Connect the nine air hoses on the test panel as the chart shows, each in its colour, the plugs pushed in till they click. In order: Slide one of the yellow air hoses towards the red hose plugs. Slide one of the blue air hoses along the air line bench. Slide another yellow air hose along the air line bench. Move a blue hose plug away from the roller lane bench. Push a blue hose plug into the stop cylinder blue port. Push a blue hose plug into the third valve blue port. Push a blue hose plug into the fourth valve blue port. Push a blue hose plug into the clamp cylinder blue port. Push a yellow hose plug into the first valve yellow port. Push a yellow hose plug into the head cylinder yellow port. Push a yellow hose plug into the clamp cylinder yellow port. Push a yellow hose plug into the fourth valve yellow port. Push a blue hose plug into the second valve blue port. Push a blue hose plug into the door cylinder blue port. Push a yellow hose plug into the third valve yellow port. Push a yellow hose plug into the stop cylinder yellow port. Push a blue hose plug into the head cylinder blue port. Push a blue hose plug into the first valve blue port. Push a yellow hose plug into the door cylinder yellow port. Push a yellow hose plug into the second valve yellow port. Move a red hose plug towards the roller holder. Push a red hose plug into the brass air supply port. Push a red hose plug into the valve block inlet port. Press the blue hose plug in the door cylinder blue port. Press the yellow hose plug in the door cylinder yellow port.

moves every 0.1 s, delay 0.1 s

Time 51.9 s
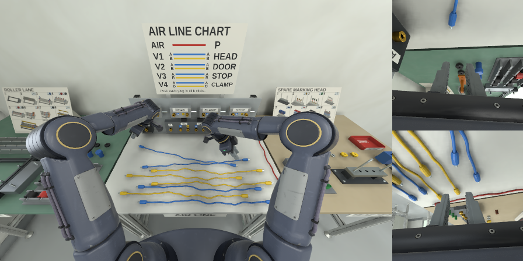C542 R552638349559580489519500598025e565554304 L415630379441580511481500402025e426555300

R500516498e501508509 L500536506
R500505499 L500527501
L500514499
hold
hold
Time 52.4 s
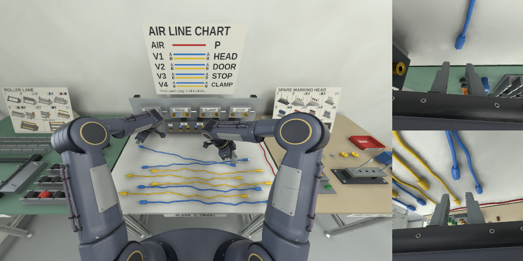C542 R552644349559580489519499598025e565557308 L415644382441580512481500402025e428562308

L501499499
hold
hold
L501499499
L502499499
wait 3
